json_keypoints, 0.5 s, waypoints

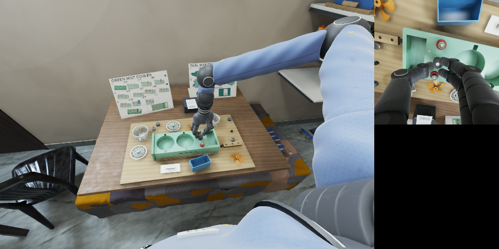R 620 -272 937, 0 0 -100, 4 100 0, 9, tips 0 -16 177, 15 15 178, -15 15 179. Base. Head -18 47. Camera 133 -31 1591, 65 -20 -73, -30 -95 0
{"arm": {"points": [619.5, -272.2, 1057.2, 619.1, -286.6, 937.2, 620.2, -258.0, 937.2], "thumb": [0.0, -16.3, 176.8], "index": [15.2, 15.0, 178.5], "middle": [-15.2, 14.8, 178.5]}, "base": [0.0, 0.0, 0.000], "head": [-0.307, 0.815]}

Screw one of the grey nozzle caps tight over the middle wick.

{"arm": {"points": [622.9, -270.7, 1057.2, 634.0, -279.6, 937.1, 611.4, -261.3, 937.2], "thumb": [0.0, -16.2, 176.6], "index": [15.2, 15.2, 178.1], "middle": [-15.2, 14.8, 178.4]}}
